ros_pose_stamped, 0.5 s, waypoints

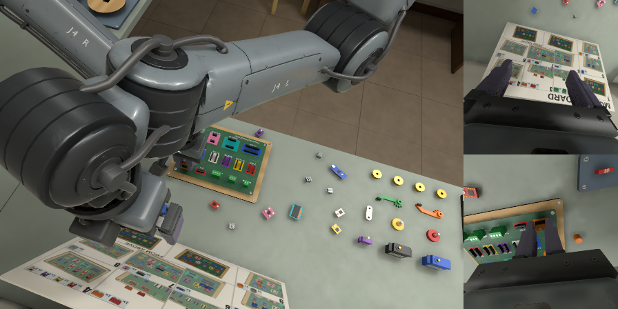R 322 -87 42, 0 0 -100, 0 -100 0, 18. L 534 -54 325, 0 0 -100, 0 100 0, 94. Base. Camera 595 62 703, -45 -6 -89, -29 95 8
right_pose: {position: {x: 0.3216, y: -0.0866, z: 0.0425}, orientation: {x: 1.000, y: 0.001, z: -0.001, w: 0.001}}
right_gripper: {position: 0.0178}
left_pose: {position: {x: 0.5340, y: -0.0541, z: 0.3251}, orientation: {x: 0.000, y: 1.000, z: 0.000, w: 0.000}}
left_gripper: {position: 0.0940}
base: {forward: 0.0000, left: 0.0000, turn_left: 0.000}

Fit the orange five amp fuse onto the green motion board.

right_pose: {position: {x: 0.3204, y: -0.0871, z: 0.0345}, orientation: {x: 1.000, y: 0.001, z: -0.001, w: 0.001}}
right_gripper: {position: 0.0000}
left_pose: {position: {x: 0.5337, y: -0.0540, z: 0.3249}, orientation: {x: 0.000, y: 1.000, z: 0.000, w: 0.000}}
base: {forward: -0.0001, left: 0.0002, turn_left: 0.000}
